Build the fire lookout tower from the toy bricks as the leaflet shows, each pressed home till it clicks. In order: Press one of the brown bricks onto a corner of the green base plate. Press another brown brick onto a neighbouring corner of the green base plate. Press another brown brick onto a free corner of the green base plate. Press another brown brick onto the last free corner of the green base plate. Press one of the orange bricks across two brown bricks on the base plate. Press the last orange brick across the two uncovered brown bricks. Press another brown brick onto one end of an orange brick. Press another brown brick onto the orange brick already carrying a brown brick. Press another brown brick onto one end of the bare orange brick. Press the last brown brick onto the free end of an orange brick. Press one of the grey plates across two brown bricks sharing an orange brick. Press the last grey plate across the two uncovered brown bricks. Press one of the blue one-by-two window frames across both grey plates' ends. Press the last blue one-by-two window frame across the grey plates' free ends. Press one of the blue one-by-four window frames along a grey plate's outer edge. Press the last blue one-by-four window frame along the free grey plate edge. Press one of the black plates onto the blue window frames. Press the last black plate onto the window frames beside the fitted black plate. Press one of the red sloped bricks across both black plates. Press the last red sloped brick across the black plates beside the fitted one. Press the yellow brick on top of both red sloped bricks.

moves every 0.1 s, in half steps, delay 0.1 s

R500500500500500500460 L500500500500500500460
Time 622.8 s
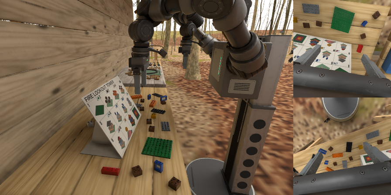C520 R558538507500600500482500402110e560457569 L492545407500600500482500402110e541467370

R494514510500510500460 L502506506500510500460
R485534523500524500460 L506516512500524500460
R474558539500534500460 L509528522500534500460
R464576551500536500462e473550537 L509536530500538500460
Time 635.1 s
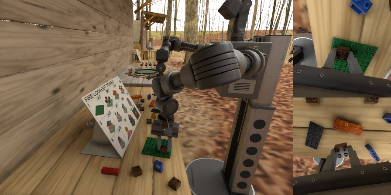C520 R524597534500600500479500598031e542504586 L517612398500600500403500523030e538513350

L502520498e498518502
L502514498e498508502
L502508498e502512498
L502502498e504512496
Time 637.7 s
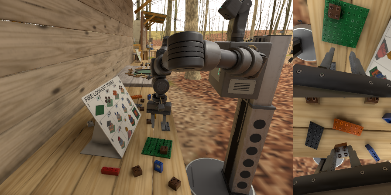C520 R523597533500600500479500598031e542504586 L512599423500600500403500523040e524506368

B501500503
B502500511
B504500523
B506500535
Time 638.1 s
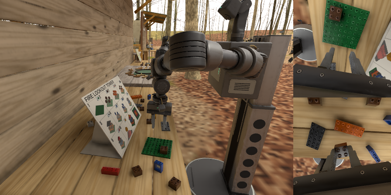C520 R522597532500600500477500597031e541504585 L513599421499600500402499521040e525506367

R498500496 L500500496 B508500546
B510501555
L502500498 B512501564
B513501569
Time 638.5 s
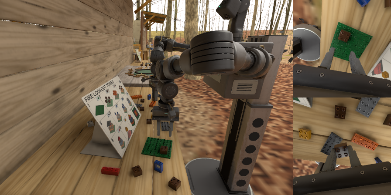C520 R512597515500600500463500593031e524504572 L519599404499600500400500507040e537506354

R500500498 L500502498 B513501574
L501500498 B514501577
B515501578
B515501578
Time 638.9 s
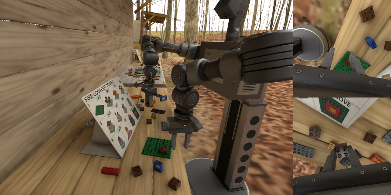C520 R501597488500600500443500582031e501504547 L533599381500600500401500484040e561506337

B513501575
B512501570
B511501563
B510501555
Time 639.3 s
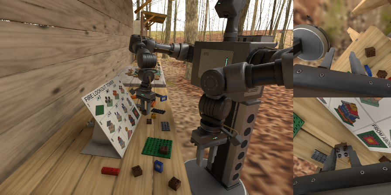C520 R497597459500600500427500568031e483504516 L551599362500600500407500463040e589506325

B509501545
L499500502 B507500534
B504500524
R499498504 B502500512
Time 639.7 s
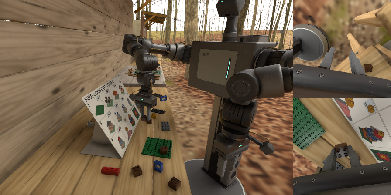C520 R497597442500600500419500558031e476504495 L563599353500600500412500452040e607506321

R500498506 L499498504
hold
hold
hold
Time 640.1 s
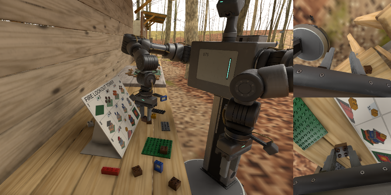C520 R497597441500600500418500557031e475504492 L564599353500600500413499451040e610506321

hold
R504500473500490500500
R507502445500482500500
R511502415500476500500
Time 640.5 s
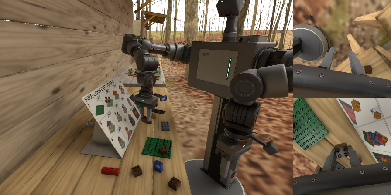C520 R497597438500600500416500554031e475504491 L564599353500600500413499451040e609506321

R514502398500476500500
R517504387499476501500
R516506388499476501500
R514510398499476501500
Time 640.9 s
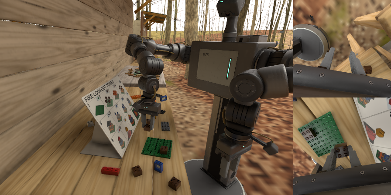C520 R500598418500600500408500539031e483505474 L564599352500600500413499451040e609506321

R511518412499478501500
R507532442499482501500
R503540472500486500500
R499530493
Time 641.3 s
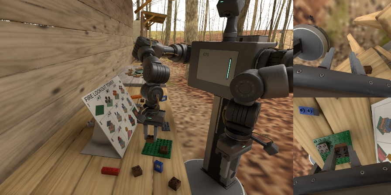C520 R502603402500600500403500525031e494509458 L564599352500600500413499451040e609506321

R499512501
hold
hold
hold
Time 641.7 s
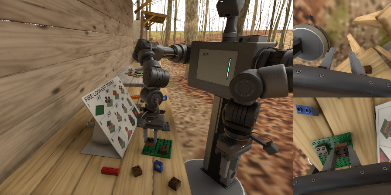C520 R502605402500600500403500523031e495511457 L564599353500600500413499451040e609506321

R499510501
R497522503
R497526503
R499522501
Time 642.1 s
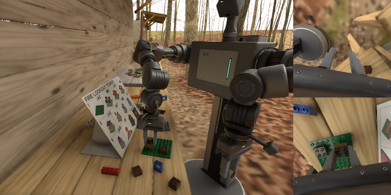C520 R502608402500600500403500523031e495513457 L564599353500600500413499451040e609506321

R500518500
R500516500
hold
R499502501
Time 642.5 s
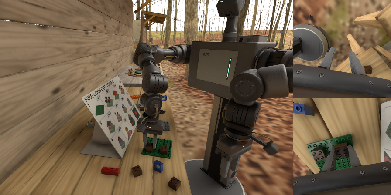C520 R502612402500600500403500523031e495516457 L564599353500600500413499451040e609506321

R500500503
R503500503
R503500500
R501500496
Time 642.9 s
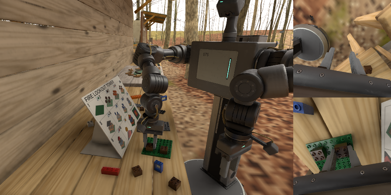C520 R502612402500600500403500523031e494516457 L564599353500600500413499451040e609506321

R499500496
R497502497500498500500
R499510501
R500518503
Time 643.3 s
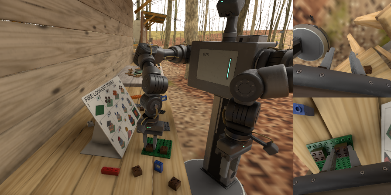C520 R502612402500600500403500523031e495516456 L564599353500600500413499451040e609506321

R501518504
hold
R500506503
R500500503
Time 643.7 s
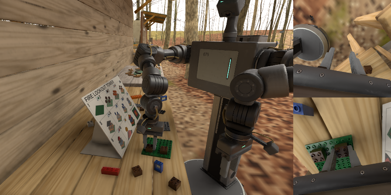C520 R502613402500600500403500523031e495517456 L564599353499600500413499451040e609506321

hold
hold
R501498501
hold
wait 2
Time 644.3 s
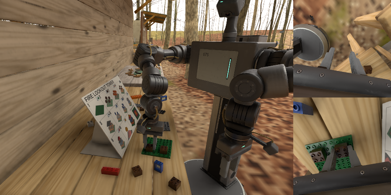C520 R502613402500600500403500523031e495517456 L564599353500600500413499451040e609506321

R500500500500500500510 L500500500500500500509
hold
hold
hold
R501496501 L496500501
